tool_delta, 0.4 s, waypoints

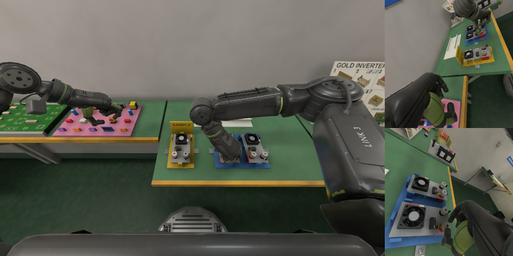R 125 443 236, -1 100 1, 88 1 -47, 6, tips 18 31 107, 18 60 108, 7 45 63, -10 43 56, -22 42 51. L -302 346 322, 0 100 0, -82 0 -57, 15, tips 17 -26 106, 17 -68 108, 6 -44 74, -10 -40 66, -21 -39 60. Base. Head 0 50. Camera 495, 0 77 64, 100 0 0

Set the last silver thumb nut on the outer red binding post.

R502498502499501599494t499506496i501491496m500500500r500500500l501499500 L500500500500500500501t500500500i500500500m500500500r500500500l501500500 B500500500
